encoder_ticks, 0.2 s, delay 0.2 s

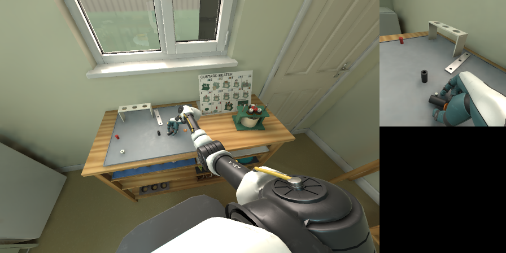R joints 41 6 50 43 -66 -21, 615 -155 874, -15 44 -88, 95 32 0, 19, tips 16 23 125, 16 70 126, 6 44 74, -10 40 66, -22 39 60. Torso joints 441. Base. Head -25 48. Camera 64 -37 1542, 60 -28 -74, -42 -91 0
2514,2113,2616,2536,1294,1813,19,16,23,125,16,70,126,6,44,74,-10,40,66,-22,39,60,441,0,0,2048,1763,2593

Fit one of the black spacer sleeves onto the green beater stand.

2514,2113,2613,2536,1296,1811,8,15,31,124,16,62,125,6,44,75,-10,40,66,-21,39,60,441,0,0,2048,1763,2593
